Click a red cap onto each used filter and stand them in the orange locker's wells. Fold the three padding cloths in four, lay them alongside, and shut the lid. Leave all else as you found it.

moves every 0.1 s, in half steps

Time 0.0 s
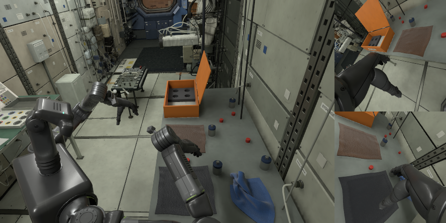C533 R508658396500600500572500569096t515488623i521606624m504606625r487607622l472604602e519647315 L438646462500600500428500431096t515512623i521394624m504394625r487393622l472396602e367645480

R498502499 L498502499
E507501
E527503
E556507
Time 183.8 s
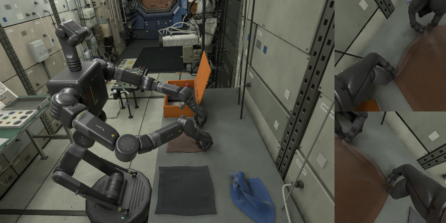C533 R538695451501600500597499524009t516537622i523561624m506561623r490540558l479540552e449642399 L540693500500600500410500543000t515464625i525452625m508452626r490457556l478458551e456643559

hold
Rt500501500r500501499l500501499
Rt500502500i500499500m500499500
Rr499502499
Ri500498500m500498500
hold
Rt500502499
Rt500503499i500498500m500498500
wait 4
R496506500
Rm500498500
hold
R498508498
Rt500504499i500498500
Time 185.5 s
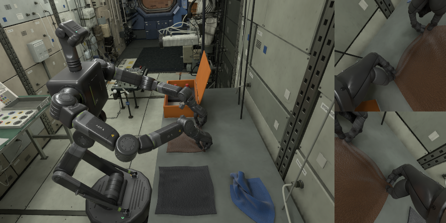C533 R538695451501600500597499524005t516538622i523558624m506558624r490543556l478542551e449642400 L540693500500600500410500543000t515464625i525452625m508452626r490457556l478458551e456643559

hold
hold
Rm500498499
hold
R496508500
Rt501511497i499495499m499495499
R496506500t501515495i499493498m499493498
Rt501515494i499493497m499493497
Rt501516494i499492497m500493497
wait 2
Rm499492497
Rt501516494
hold
Ri499492497
Ri499491497
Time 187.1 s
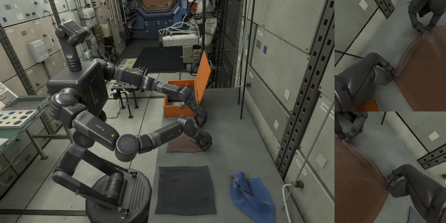C533 R538695451501600500597499524001t516540623i523556624m506556624r490543556l478542551e449642400 L540693500500600500410500543000t515464625i525452625m508452626r490457556l478458551e456643559

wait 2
R496500498m500492496 L496496500500500498500
R492492498500500496500 L490488500500500494500
R490482498500500492500 L486480503500500490500
R488472498500498490500t501517493 L482474505500500488500
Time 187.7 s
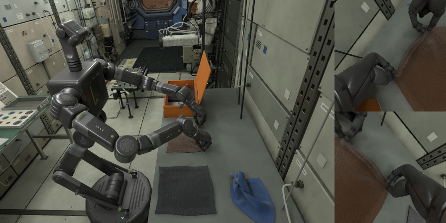C533 R537694451503600500597497524001t516540623i524556624m506556624r490543556l478542551e448642398 L539691500504600500410503543000t515464625i525452625m508452626r490457556l478458551e455644562

R486462499498498488500 L478468505497500486500
R484460499497500486500 L476466505497500484500
R482460499499500484500 L476468505499500482500
R478464499499500482500 L474468503499500480500
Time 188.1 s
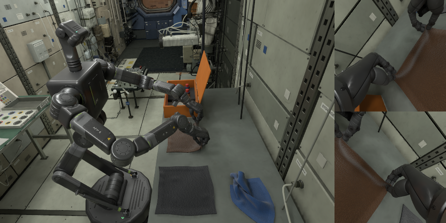C533 R534686451512599499596488525001t516540623i524556624m506556624r490543556l478542551e446642392 L535684501514599499411514543000t515464625i525452625m508451626r490457556l478458551e451645568

R474466499499500478500 L472470501499500476500
R472468499497500474500 L470472503499500472500
R470468501497500472500 L468472501499500472500
R468472503499500472500 L468472503497500472500
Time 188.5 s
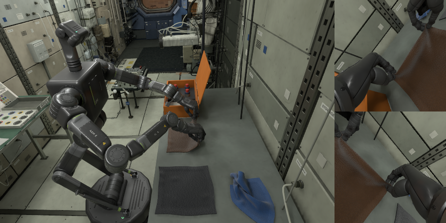C533 R530679451529596498593473525000t517541623i524557625m506556624r490543556l478542551e440644386 L530677501532595498414529543000t515464625i525451625m508451626r490457556l478458551e446649575

R468474501499500472500 L468474503497500472500
R466476501499500470500 L466480503499500472500
R464480501497500470500e467516479 L466484501499500472500
R464484501497500470500 L466486501499500472500
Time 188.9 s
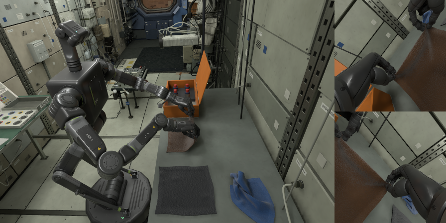C533 R524673451547588497586455526000t517541623i524557625m506556625r490543556l478542551e434648382 L525672502549587497422546542000t515463625i525451625m508451626r490457556l478458551e438654579

R464486501499500470500 L466488501499500470500
R464490503499500472500 L466492503499500470500
R464494501499500472500 L464494501499502472500
R462498502497500472500 L460498504499500472500e454528512
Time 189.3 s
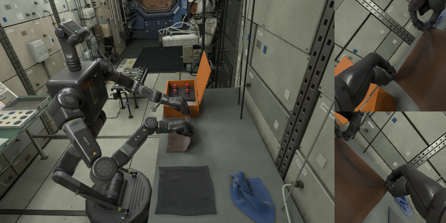C533 R518670451563577496575440526000t517541623i524557625m506556625r490543556l478542551e426653380 L519669502565576496432561542000t515463625i525451625m508451626r490457556l478458551e429660581

R460504502497500472500 L458504504497500474500
R456508504497500472500 L456512502497500474500
R456516502499500474500 L456518502499500474500
R456526502499500476500e456526498 L458526502499500478500
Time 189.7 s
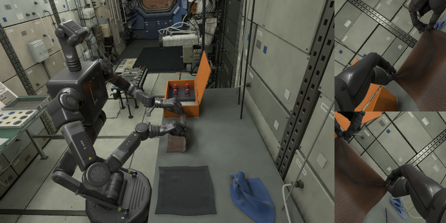C533 R510670452576564495563427527000t517542622i524557625m506556625r490543556l478542551e417660379 L511670503577563495444572541000t515463625i525451625m508451626r490457556l478458551e419666582

R460530502499500478500 L460530504499500480500
R462534504499500482500 L464534503499500482500
R466538503499500486500 L468538501499500486500
R468540503498500490500 L470540501500500490500
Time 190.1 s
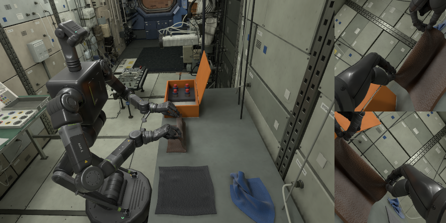C533 R503675452584554495553420527000t517542622i524558625m506556625r490543556l478542551e409664379 L504674503584554495453578540000t515463625i525451625m508451626r490457556l478458551e407672581

R474542501498500492500 L476542501500500492500
R478544501500500494500 L478544501500500494500
R484546501 L484544501
R490542500 L490542502
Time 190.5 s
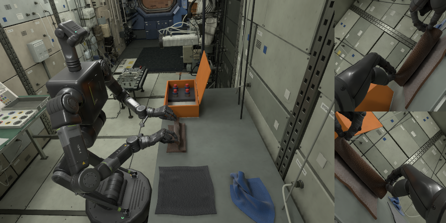C533 R498682452586550495550418528000t517542622i524558625m506556625r490543556l478542551e404667380 L499681503586550494456580540000t515463625i525451625m508451626r490457556l478458551e400675580

R494534500 L496534502e496500500
R496528502 L498528502
hold
R500512500 L498512500
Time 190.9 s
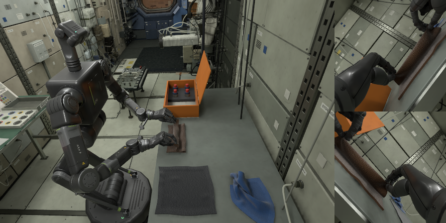C533 R497686453586551495550418528000t517542622i524558625m506556625r490543556l478542551e403668381 L499685504586550495456580540000t515463625i525451625m508451626r490457556l478458551e399675579

hold
hold
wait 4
L502508500
R502510500 L504510500
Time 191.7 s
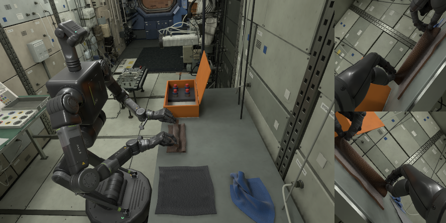C533 R497686452586551495550418528000t517542622i524558625m506556625r490543556l478542551e403668381 L498686503586550494456580540000t515463625i525451625m508451626r490457556l478458551e399675579

R504512500 L504512500
R502512500 L502512500
hold
R500508500
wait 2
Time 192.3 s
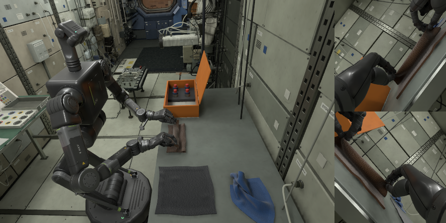C533 R498687452586551495550418528000t517542622i524558625m506556625r490543556l478542551e403668382 L499686503586550494456580540000t515463625i525451625m508451626r490457556l478458551e399675579

R504504500 L504504500
R508500500 L508500500
R512496500 L512496500
R514492499 L516494499
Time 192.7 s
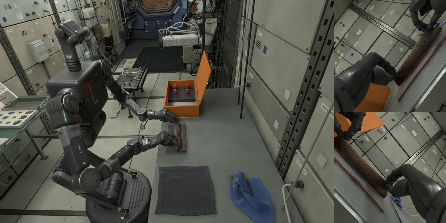C533 R499685452586551495550418528000t517542622i524558625m506556625r490543556l478542551e404668382 L500685503586550494456580540000t515463625i525451625m508451626r490457556l478458551e400675579

R518490499500500498500 L520490499
R520490499e518492499 L522490499
R524492499500500500500 L524494499
R526496499500500502500 L526498499500500502500
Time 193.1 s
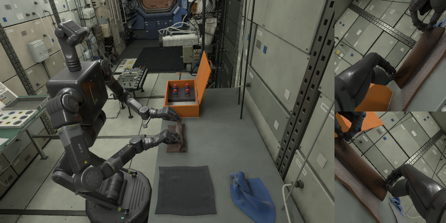C533 R503682452586550495550418528000t517542622i524558625m506556625r490543556l478542551e407667382 L505682503586550495456580540000t515463625i525451625m508451626r490457556l478458551e403675578

R528502499500500504500 L528502499500500504500
R528508499500500504500 L528508499500500504500
R520518499 L520518499
R510528500 L510528500500500500500
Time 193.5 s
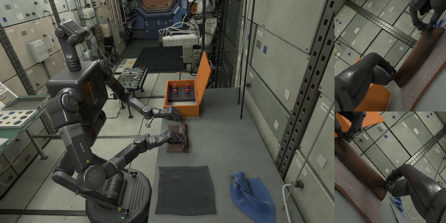C533 R508683452585552494551419528000t517542622i524558625m506556625r490543556l478542551e410666383 L509683503585552495454579540000t515463625i525451625m508451626r490457556l478458551e407674576

R498534500500498496500 L500534500500500496500
R492534500 L492534502
R486532501500500494500 L486532501500500494500
R484530501500502494500 L482530501500500494500
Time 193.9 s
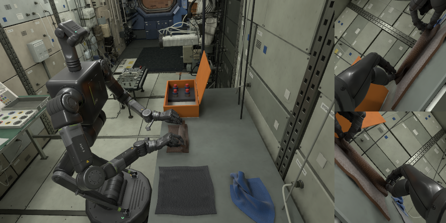C533 R506688452587549495549417528000t517542622i524558625m506556625r490543556l478542551e408668384 L508688503587549495457581540000t515463625i525451625m508451626r490457556l478458551e404676575

R478526503500500494500 L478526501500500494500
R476522503 L476522503500500496500
R472516501500500498500 L474516503
R474512501 L474512501
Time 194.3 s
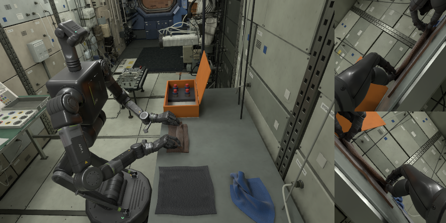C533 R502691452588547495547416528000t517542622i524558625m506556625r490543556l478542551e405669384 L503691503588547494459582540000t515463625i525451625m508451626r490457556l478458551e401676575

R474510501 L474510501
R478510501 L476508501
R482508501 L482510501
R488508500 L488508502
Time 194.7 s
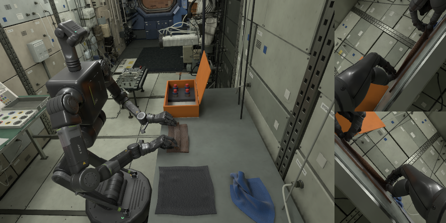C533 R497691453588547495547416528000t517542622i524558625m506556625r490543556l478542551e403670384 L499691503588547495459582540000t515463625i525451625m508451626r490457556l478458551e398676577

L494506502
R498506500
L500508500
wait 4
R498508500 L498506500
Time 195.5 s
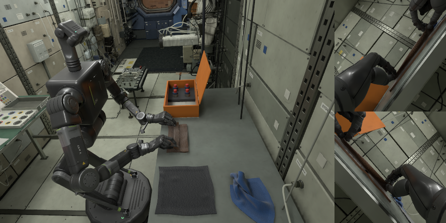C533 R497691453588547495547416528000t517542622i524558625m506556625r490543556l478542551e402670383 L498691504588547495459582540000t515463625i525451625m508451626r490457556l478458551e397676577

R494508502 L494506500
R492508502e502496496 L492508502
R492506500 L492508502
L494508500
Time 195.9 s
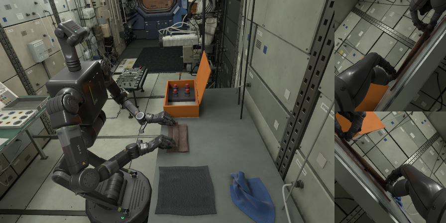C533 R495691453588547495546416528000t517542622i524558625m506556625r490543556l478542551e402669383 L497691504588547495459582540000t515463625i525451625m508451626r490457556l478458551e396676578

R498508500
hold
hold
R500506500t500512495i498491497m500492496r500500501 L500506500t502478491i496509496m498509494
Rt499501499i499498499m500499498r500499502l501498502 L500504500t501491496i498499499m499498498r500500503l500501501
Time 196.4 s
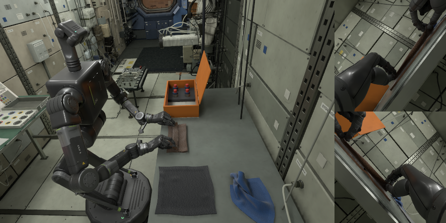C533 R495691453588547495547416528000t517542622i524558625m506556625r490543556l478542551e402669383 L496691504588547495459582540000t515463625i525451625m508451626r490457556l478458551e396676578

R498504500t498489502i500506500m500508500r500498505l500499504 Lt500505499i499488500m499487499r500504506l500501504
R498502500t498485502i500509500m500510500r500498508l500498505 L498502500t499511500i499482501m498483500r500503509l501502505
R498502500t499484502i500509500m500510501r500499507 L498502500t499513501i499484500m498483501
R498502500t500492501i500505501m500505501l500500502 L498502500t500508501i499491500m499492501r500500504
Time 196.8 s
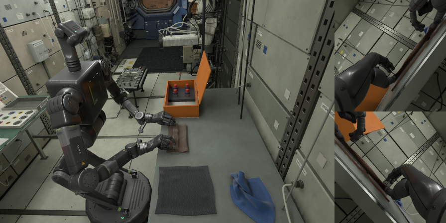C533 R495690453588547495547416528022t515529624i524566625m506566625r490540564l478539556e402669382 L496690504588547495459582540022t515471624i524434626m506435625r490460564l479460556e396676578

Rt500498500i500501500m500501500r500500502l501500502 L498502500t500502500i499499499m500498500l500500502
R500504500 Li500501500
R500504500l501500502 Lm500501500l500500502
Ll500500502
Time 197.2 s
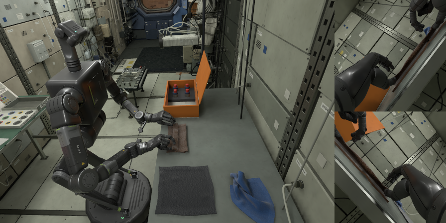C533 R494690453588547495547416528026t515526624i524567625m506567625r490540566l479539558e401669382 L496690504588547495459582540026t515473624i524433625m506432625r490460566l478460558e395676578

hold
Rl500500501
Ll501501501
R498508500 L498506502
R492508500 L492506502
R484506503 L484506503
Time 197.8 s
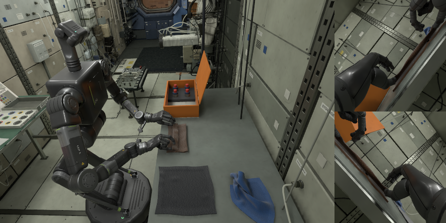C533 R494690453588547495547416528025t515526624i524567625m506567625r490540566l478539559e401669382 L495690504588547495459582540025t515473624i524433626m506433626r490460566l479461560e395676578

R478504503 L478504501
R472502501 L472502501
R466502501 L468502501
R466500503 L464502503
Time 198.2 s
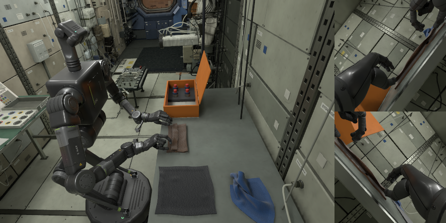C533 R488689453588547495547416528025t515526624i524567625m506567625r490540566l478539559e398669381 L490689504588547494459582540025t515473624i524433626m506433626r490460566l479461560e391675580

R466496503500500502500 L464498503500500502500
R470492501500500508500 L468492503500500508500
R472486501501500516500 L474484503501500516500
R478482501501500522500 L478482501501500522500e495490516
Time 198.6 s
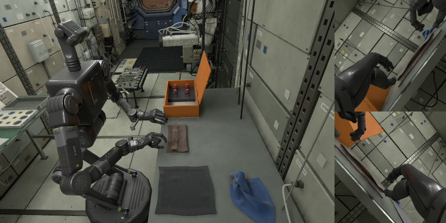C533 R482686454586552495551418528025t515526624i524567625m506567625r490540566l478539559e394668378 L483686505585552495455579540025t515473624i524433626m506433626r490460566l479461560e387674583

R482480503501500522500 L482480501503500522500
R488484500501500520500 L486484501503500520500
R492488502501500514500 L492488500501500516500
R496488500500500510500 L496490500500500510500
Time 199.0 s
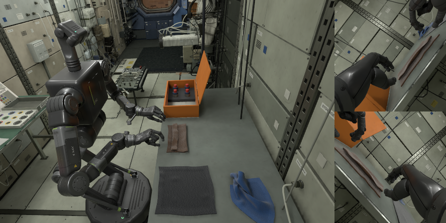C533 R478683454578562495561426527025t515526624i524567625m506567625r490540566l478539559e394666376 L479682505578563495444572541025t515473624i524433626m506433626r490460566l479461560e388672586

R498496500
hold
hold
hold
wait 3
